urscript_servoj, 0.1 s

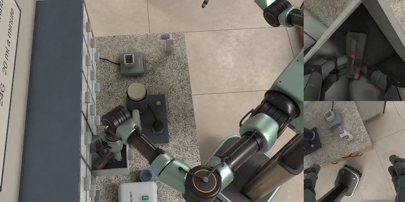R joints 48 14 70 37 -108 71, 651 -252 1207, 16 40 -90, 43 -85 -30, 126, tips 0 -75 146, 12 74 147, -12 74 147. L joints -1 101 94 82 -87 5, 430 633 1312, 4 31 -95, -100 1 -4, 20, tips 0 19 145, 12 -20 146, -12 -17 146. Torso joints 934. Camera 70 791 2542, 28 -31 -91, -75 -66 -1
servoj([0.8337, 0.2425, 1.2199, 0.6403, -1.8934, 1.2400]) # right
rq_move(0) # right
set_thumb([0.000, -0.075, 0.146]) # right
set_index([0.012, 0.074, 0.147]) # right
set_middle([-0.012, 0.074, 0.147]) # right
servoj([-0.0219, 1.7551, 1.6416, 1.4395, -1.5203, 0.0829]) # left
rq_move(214) # left
set_thumb([0.000, 0.019, 0.145]) # left
set_index([0.012, -0.020, 0.146]) # left
set_middle([-0.012, -0.017, 0.146]) # left
set_torso([0.934])

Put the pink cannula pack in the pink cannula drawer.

servoj([-0.0648, 1.7480, 1.6251, 1.4440, -1.4792, 0.0878]) # left
rq_move(245) # left
set_thumb([0.000, 0.006, 0.141]) # left
set_index([0.012, -0.006, 0.141]) # left
set_middle([-0.012, -0.009, 0.143]) # left
